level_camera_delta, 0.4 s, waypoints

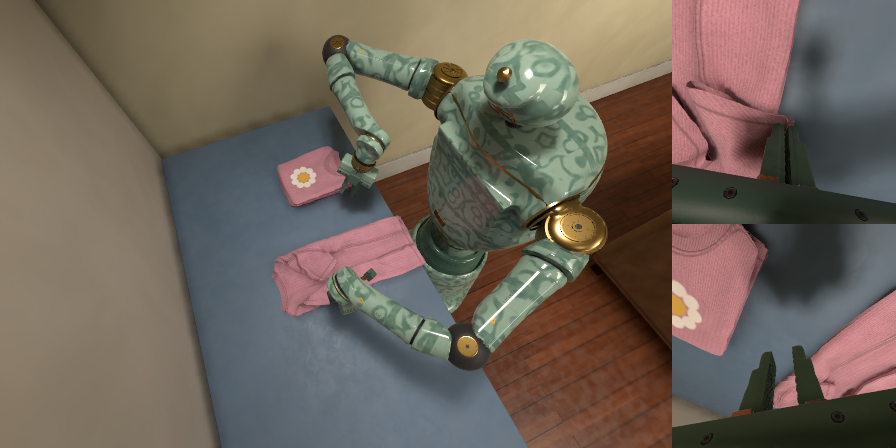R 18 850 556, -32 94 -13, 88 25 -40, 19. L 1 954 238, -3 99 10, 31 10 -94, 2. Base. Camera 971, -2 89 46, 100 2 0

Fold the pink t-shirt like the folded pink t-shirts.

R500500500500500500500 L496477505494493500498 B500500500
